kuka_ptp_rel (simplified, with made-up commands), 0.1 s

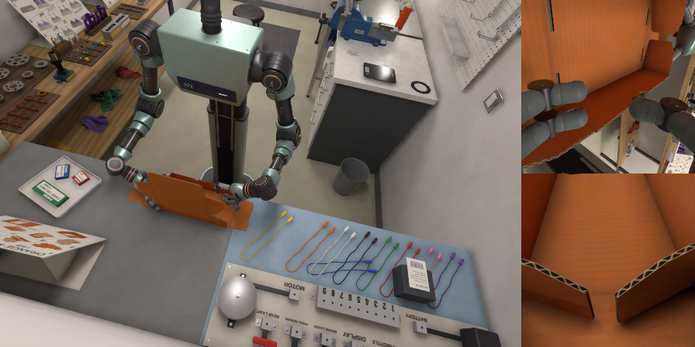R joints -2 11 83 73 -87 -9, 397 -105 871, 0 88 -47, 100 1 1, 126, tips 0 -88 136, 12 81 140, -12 79 143. L joints -9 18 111 68 -91 103, 368 132 948, 1 -77 -64, 1 -64 77, 31, tips 0 25 129, 12 -23 131, -12 -23 130. Torso joints 824. Base. Camera 863 344 1914, -56 -7 -83, -27 96 10

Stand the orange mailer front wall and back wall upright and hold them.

L: PTP_REL {A1 -0.33, A2 5.50, A3 2.62, A4 4.38, A5 2.17, A6 3.00}
L: GRIP(30.3)
